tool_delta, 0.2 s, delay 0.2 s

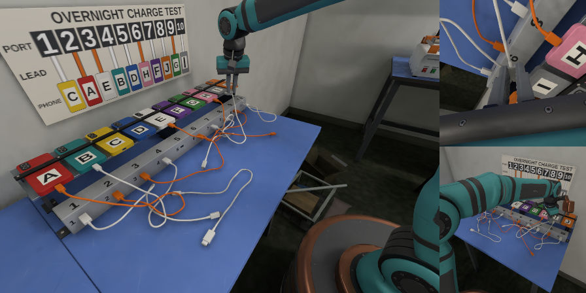R 40 272 740, -3 98 19, -99 0 -13, 11. Camera 403, -1 59 80, 100 2 0

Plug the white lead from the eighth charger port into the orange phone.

R466469503502503510489
